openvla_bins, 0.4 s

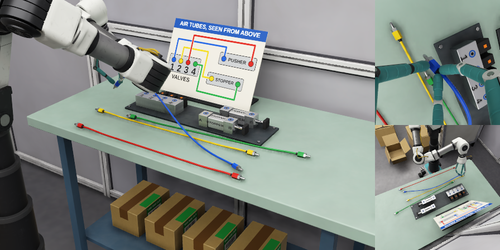R -252 -164 1749, 20 73 65, 98 -21 -7, 13, tips 0 -20 199, 7 6 199, -7 5 199. Base. Camera 759, -3 -90 -44

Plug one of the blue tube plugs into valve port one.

152 115 149 127 125 72 38 128 128 128 128 128 128 128 128 128 128 128 128
